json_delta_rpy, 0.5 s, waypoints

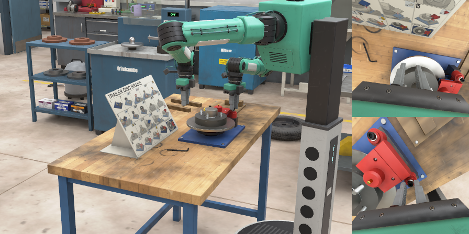R 309 64 110, -1 2 -100, -20 -98 -2, 19. L 430 302 166, 0 0 -100, 24 -97 0, 24. Base. Camera -921 2082 806, 59 -75 -30, -78 -62 0

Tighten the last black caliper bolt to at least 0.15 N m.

{"right": {"position": {"x": 0.4, "y": -0.5, "z": 2.5}, "rotation": {"roll": -0.4, "pitch": -0.2, "yaw": 63.9}}, "left": {"position": {"x": 0.1, "y": -0.9, "z": 0.4}}, "base": {"forward": -0.3, "left": 0.0, "turn_left": 0.0}}
